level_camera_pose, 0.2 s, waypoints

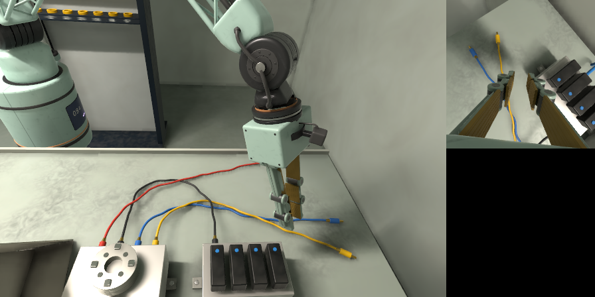R 182 469 319, 27 92 -27, -67 -2 -74, 30. Camera 599, 4 66 75, 100 -6 0
R545617330527592473433498426030

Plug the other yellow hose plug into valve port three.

R559618328533591476441500419030
